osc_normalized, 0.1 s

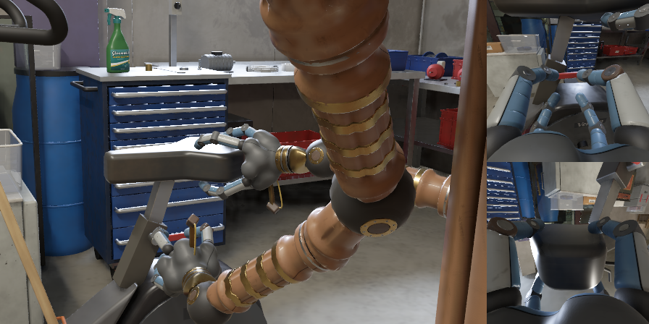R 913 -120 837, 87 46 -17, -23 68 70, 115, tips 0 -71 179, 64 0 179, 0 63 179, -63 0 179. L 837 8 672, 98 -18 0, -13 -70 71, 55, tips 0 38 179, 37 0 179, 0 -37 179, -37 0 179. Camera -327 479 1163, 86 -46 -23, -47 -88 3

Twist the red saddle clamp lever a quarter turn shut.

[0.000, -0.001, 0.000, 0.000, 0.000, 0.000, 0.04, 0.000, 0.028, 0.000, 0.063, -0.001, 0.001, 0.000, -0.022, 0.000, 0.022, 0.000, 0.000, 0.039, -0.004, 0.002, 0.000, 0.000, 0.000, 0.43, 0.000, 0.000, 0.000, 0.000, 0.000, 0.000, 0.000, 0.000, 0.000, 0.000, 0.000, 0.000]
